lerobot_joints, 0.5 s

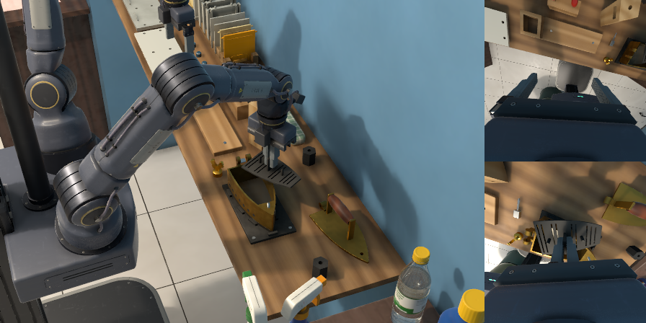R joints -6 37 8 89 -28 61 2, 508 -143 945, 0 0 -100, 44 -90 0, 6. L joints -21 9 -6 97 -19 81 25, 401 200 1103, 0 0 -100, 11 -99 0, 110. Torso joints 507. Base. Camera -12 -1250 2018, 28 70 -66, 93 -38 -1
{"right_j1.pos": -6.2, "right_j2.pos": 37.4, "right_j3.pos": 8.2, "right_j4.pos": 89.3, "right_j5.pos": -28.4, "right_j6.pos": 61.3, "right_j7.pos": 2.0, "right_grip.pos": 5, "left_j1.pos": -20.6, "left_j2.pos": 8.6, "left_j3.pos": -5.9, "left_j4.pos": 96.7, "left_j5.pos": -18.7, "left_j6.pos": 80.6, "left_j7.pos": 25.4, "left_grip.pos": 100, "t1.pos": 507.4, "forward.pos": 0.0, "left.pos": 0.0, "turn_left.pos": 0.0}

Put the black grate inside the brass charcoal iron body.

{"right_j1.pos": -11.9, "right_j2.pos": 32.7, "right_j3.pos": 1.7, "right_j4.pos": 99.7, "right_j5.pos": -25.3, "right_j6.pos": 55.3, "right_j7.pos": 31.0, "right_grip.pos": 0, "left_j1.pos": -20.6, "left_j2.pos": 8.6, "left_j3.pos": -5.9, "left_j4.pos": 96.7, "left_j5.pos": -18.7, "left_j6.pos": 80.6, "left_j7.pos": 25.4, "left_grip.pos": 100, "t1.pos": 507.5, "forward.pos": -0.2, "left.pos": -0.2, "turn_left.pos": 0.0}
